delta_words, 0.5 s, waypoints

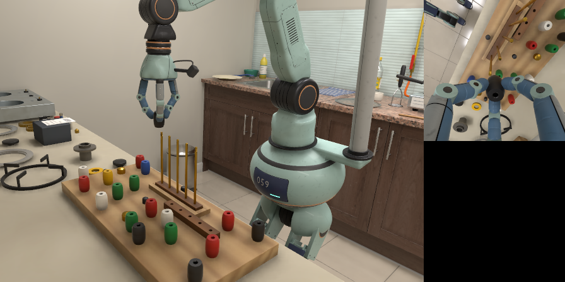R -127 204 822, 0 100 -1, -74 -1 -67, 22, tips 0 -18 146, 17 10 146, -17 10 145. Base. Camera 450, 1 31 95, 100 -4 0

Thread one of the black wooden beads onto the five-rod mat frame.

R right 4 down 5 away 6 tipaway 1 tipright 1 close 15t500508496i487493494m512493494
